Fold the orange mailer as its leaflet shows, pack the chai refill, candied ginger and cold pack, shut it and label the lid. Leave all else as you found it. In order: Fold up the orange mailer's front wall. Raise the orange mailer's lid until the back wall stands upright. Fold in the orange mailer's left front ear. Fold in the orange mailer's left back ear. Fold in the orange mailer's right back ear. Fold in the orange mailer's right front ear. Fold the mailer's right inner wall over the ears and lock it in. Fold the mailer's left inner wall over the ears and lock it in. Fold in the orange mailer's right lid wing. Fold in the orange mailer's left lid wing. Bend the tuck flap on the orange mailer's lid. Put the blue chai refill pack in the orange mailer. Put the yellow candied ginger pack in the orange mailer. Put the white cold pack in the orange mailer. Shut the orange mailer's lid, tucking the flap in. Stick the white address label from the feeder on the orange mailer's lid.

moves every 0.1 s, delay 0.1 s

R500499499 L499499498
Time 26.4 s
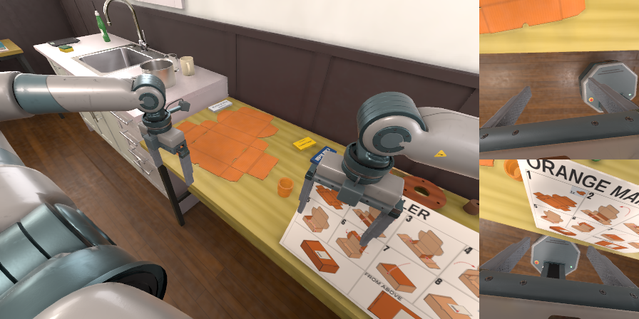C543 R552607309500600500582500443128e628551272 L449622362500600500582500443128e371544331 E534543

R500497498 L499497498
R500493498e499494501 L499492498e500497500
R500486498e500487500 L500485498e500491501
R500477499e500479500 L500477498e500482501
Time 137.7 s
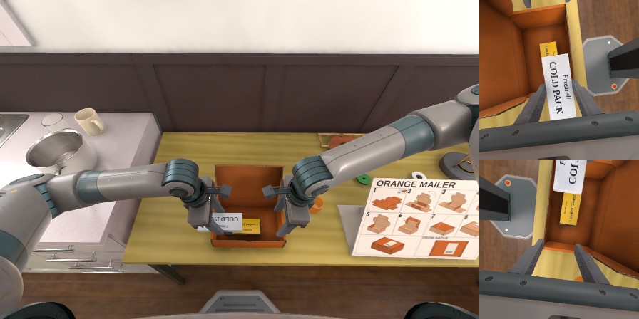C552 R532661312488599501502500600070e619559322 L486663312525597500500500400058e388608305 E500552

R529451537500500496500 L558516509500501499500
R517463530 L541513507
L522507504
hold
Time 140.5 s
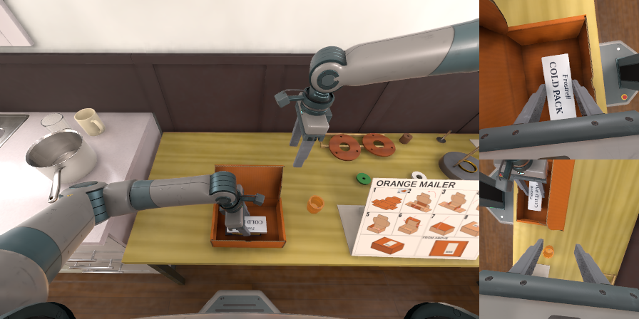C552 R543622348496600500502501600070e620527319 L507683318526597500499500400058e406619306 E500552

R441508540501500497500
R438523531e431517534
R436532523501500498500e428522531
R446531516501500498490
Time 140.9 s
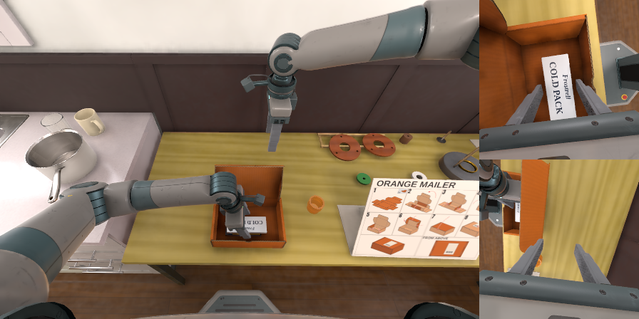C552 R523623364499600499502501600070e601528330 L508684318526597500499500400075e407619306 E500552

R464522509
R483511503
R495504500
hold
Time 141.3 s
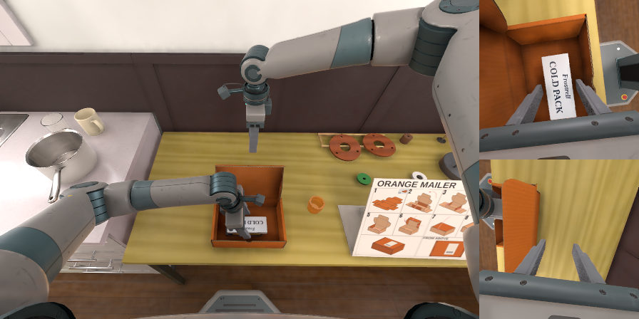C552 R512630367501600499502501600060e585533335 L508684317526597500499500400075e407619306 E500552

hold
hold
hold
hold
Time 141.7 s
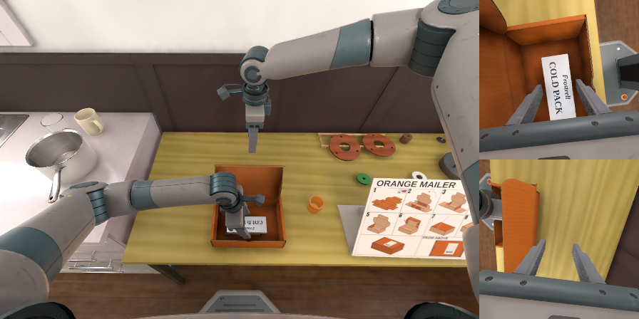C552 R512630367500600500502500600060e585533336 L508684318526597500499500400075e407619306 E500552

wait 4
R501499498
R502499498 L501500499
hold
hold
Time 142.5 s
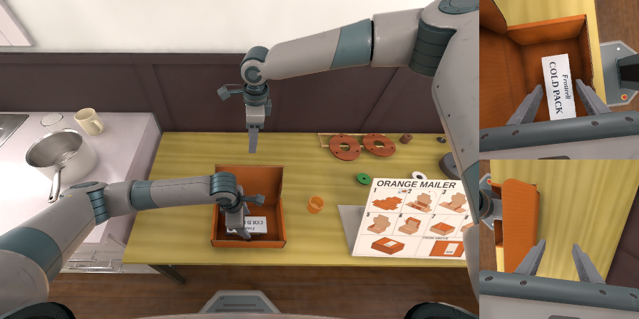C552 R512630367500600500502500600060e585533336 L508684318526597500499500400075e407619306 E500552

L500499499
hold
hold
L500476497
L497456494
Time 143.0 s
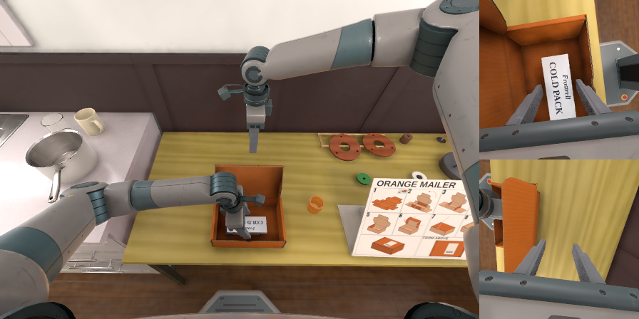C552 R512630367500600500502500600060e585533336 L508684317526597500499500400075e407619306 E500552

L484450492500500501500
L466461491500500503500
L447477490500500505500
L435489492500500504497
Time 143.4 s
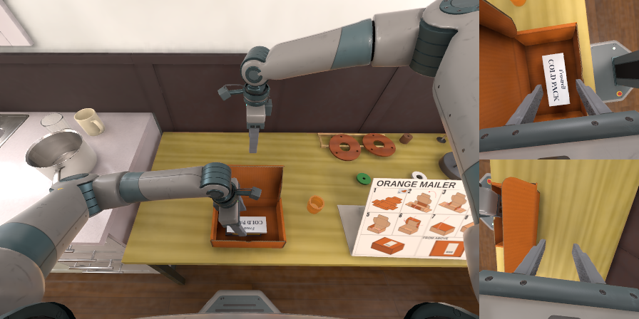C552 R512630367500600500502500600060e585533336 L502670315524597500500500400075e403614309 E500552

L432502494499501499500
L437512498499501493500
L453522501500500492500
L472527502500500493500
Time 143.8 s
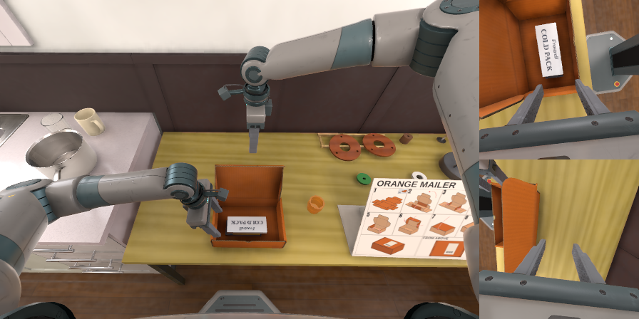C552 R512630367500600500502500600060e586533336 L481671314526597499499500400072e383609301 E500552

L488522501
L497512501500500498500
L499507500
hold
